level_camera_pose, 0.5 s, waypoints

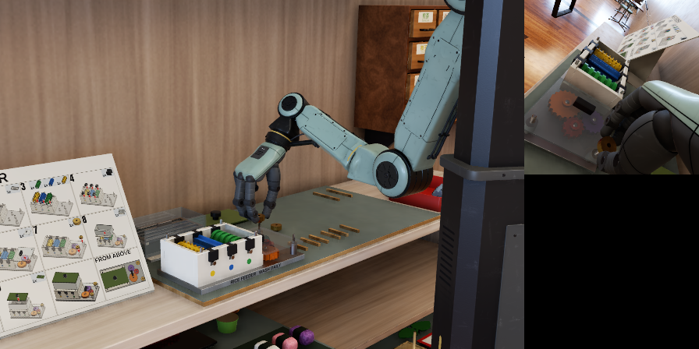R -4 484 1578, 0 100 0, -80 0 -60, 19, tips 20 36 148, 31 74 150, 8 74 150, -14 52 67. Base. Camera 579, 0 24 97, 100 -1 0
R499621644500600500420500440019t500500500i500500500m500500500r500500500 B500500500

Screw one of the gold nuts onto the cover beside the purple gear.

R500624645500600500420500440005t501510497i499494498m500495498r500500501 B499500500
